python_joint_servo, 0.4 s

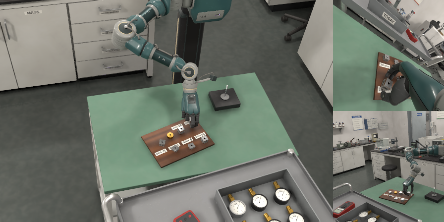R joints 88 55 -103 110 47 -63 77, 570 -190 835, 0 1 -100, 99 -15 0, 42, tips 15 18 124, 24 75 125, 6 75 125, -10 40 66, -22 39 60. Torso joints 622. Base. Camera 1763 -693 2351, -63 20 -75, 25 97 5
arm.servo_j([1.535, 0.959, -1.804, 1.914, 0.812, -1.107, 1.350])
arm.gripper.move(0.042)
arm.move_thumb(0.015, 0.018, 0.124)
arm.move_index(0.024, 0.075, 0.125)
arm.move_middle(0.006, 0.075, 0.125)
arm.move_ring(-0.010, 0.040, 0.066)
arm.move_little(-0.022, 0.039, 0.060)
torso.move(0.622)
base.move(0.000, 0.000, 0.000)

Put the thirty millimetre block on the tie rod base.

arm.servo_j([1.534, 0.962, -1.804, 1.914, 0.811, -1.105, 1.350])
arm.gripper.move(0.024)
arm.move_thumb(0.015, 0.030, 0.124)
arm.move_index(0.024, 0.064, 0.125)
arm.move_middle(0.006, 0.064, 0.125)
arm.move_little(-0.021, 0.039, 0.060)
